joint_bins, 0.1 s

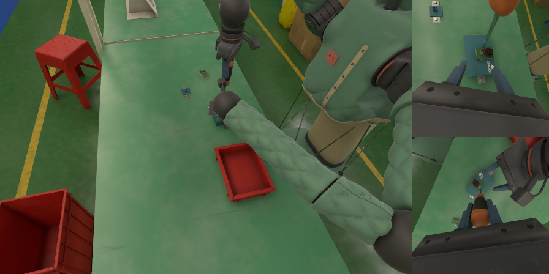R joints 143 27 -129 119 -51 63 111, 611 -50 218, 0 1 -100, 71 71 1, 29. L joints 90 43 -91 116 118 -60 -49, 631 -2 75, -26 -59 -77, -92 40 0, 62. Torso joints 452. Camera 918 559 718, -22 -57 -79, -94 33 2

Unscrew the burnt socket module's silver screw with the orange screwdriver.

125 129 130 129 125 129 130 0 128 128 128 128 128 128 128 143 128
